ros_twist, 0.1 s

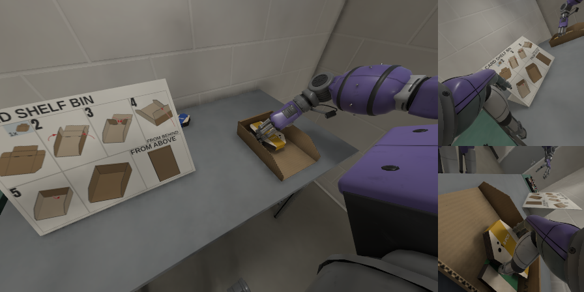R 412 -461 903, 37 1 -93, 2 100 2, 81, tips 15 5 125, 21 104 125, 4 98 126, -12 92 122. L 400 359 1033, 24 -24 -94, -67 66 -34, 96, tips 15 10 123, 21 -102 125, 4 -104 125, -13 -104 121. Base. Head -34 46. Camera 161 -45 1288, 58 -39 -72, -56 -83 0

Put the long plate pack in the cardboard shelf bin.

right_twist: {linear: {x: 0.004, y: 0.000, z: -0.025}, angular: {x: 0.00, y: 0.00, z: 0.00}}
right_gripper: {position: 0.066}
right_thumb: {thumb_x: -0.009, thumb_y: 0.001, thumb_z: 0.000}
right_index: {index_x: 0.000, index_y: 0.000, index_z: 0.000}
right_middle: {middle_x: 0.000, middle_y: 0.000, middle_z: 0.000}
right_ring: {ring_x: -0.001, ring_y: 0.027, ring_z: -0.001}
left_twist: {linear: {x: 0.000, y: 0.000, z: 0.000}, angular: {x: 0.00, y: 0.00, z: 0.00}}
left_gripper: {position: 0.096}
left_thumb: {thumb_x: 0.000, thumb_y: 0.000, thumb_z: 0.000}
left_index: {index_x: 0.000, index_y: 0.000, index_z: 0.000}
left_middle: {middle_x: 0.000, middle_y: 0.000, middle_z: 0.000}
left_ring: {ring_x: 0.000, ring_y: 0.000, ring_z: 0.000}
cmd_vel: {linear: {x: 0.000, y: 0.000}, angular: {z: 0.00}}
head: {pan: 0.00, tilt: 0.00}
